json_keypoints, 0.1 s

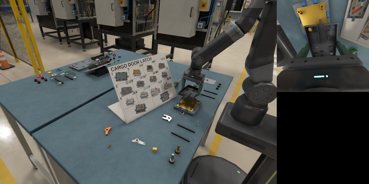R 370 40 80, 0 -1 -100, 100 -8 0, 91. Base. Camera 141 887 553, 51 -69 -52, -80 -60 2
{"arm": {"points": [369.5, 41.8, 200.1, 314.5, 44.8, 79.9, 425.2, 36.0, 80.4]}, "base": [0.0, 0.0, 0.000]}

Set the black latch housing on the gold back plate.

{"arm": {"points": [355.4, 86.9, 200.5, 305.4, 87.9, 80.3, 406.5, 86.0, 80.8]}, "base": [0.1, -0.1, 0.000]}
